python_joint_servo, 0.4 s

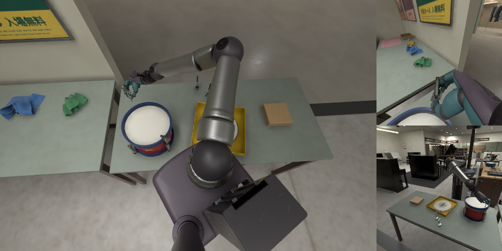R joints 44 79 56 88 -21 13 -10, 632 87 290, -12 60 -79, 99 17 -2, 30, tips 16 24 124, 24 69 126, 6 69 125, -10 43 56, -22 42 51. Torso joints 875. Base. Head -33 63. Camera -4 119 1020, 37 -24 -90, -54 -84 0
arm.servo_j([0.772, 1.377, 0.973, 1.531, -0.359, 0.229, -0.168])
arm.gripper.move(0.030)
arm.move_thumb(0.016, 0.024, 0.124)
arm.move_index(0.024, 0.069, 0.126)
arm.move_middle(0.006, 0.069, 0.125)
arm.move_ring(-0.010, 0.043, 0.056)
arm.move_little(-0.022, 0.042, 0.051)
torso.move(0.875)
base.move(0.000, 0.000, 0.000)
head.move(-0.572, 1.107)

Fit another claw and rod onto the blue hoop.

arm.servo_j([0.698, 1.547, 0.989, 1.415, -0.406, 0.269, -0.280])
arm.gripper.move(0.016)
arm.move_thumb(0.016, 0.041, 0.120)
arm.move_index(0.023, 0.059, 0.123)
arm.move_middle(0.006, 0.061, 0.123)
arm.move_ring(-0.011, 0.042, 0.056)
